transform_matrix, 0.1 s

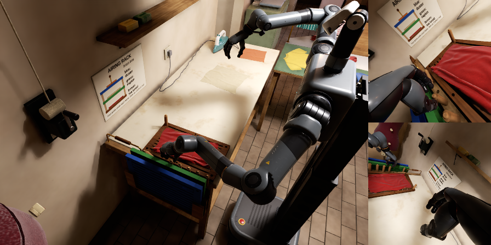R 500 -258 1261, 0 0 -100, 81 58 0, 40, tips 17 19 124, 26 75 125, 6 75 125, -15 75 121. L 570 329 952, -1 0 -100, -99 16 1, 27, tips 17 -25 124, 25 -69 125, 6 -69 125, -13 -40 66. Base. Camera 169 935 1885, 35 -64 -69, -88 -48 0
right matrix: -0.580 0.815 0.001 0.500 0.815 0.580 0.000 -0.258 -0.001 0.001 -1.000 1.261; gripper: 0.040; thumb: 0.017 0.019 0.124; index: 0.026 0.075 0.125; middle: 0.006 0.075 0.125; ring: -0.015 0.075 0.121
left matrix: -0.164 -0.986 -0.006 0.570 -0.987 0.164 0.002 0.329 -0.001 0.006 -1.000 0.952; gripper: 0.027; thumb: 0.017 -0.025 0.124; index: 0.025 -0.069 0.125; middle: 0.006 -0.069 0.125; ring: -0.013 -0.040 0.066
base: 0.000 0.000 0.000

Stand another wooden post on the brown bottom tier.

left matrix: -0.164 -0.987 -0.005 0.570 -0.987 0.164 0.003 0.329 -0.002 0.006 -1.000 0.951; index: 0.026 -0.069 0.125; ring: -0.013 -0.040 0.067
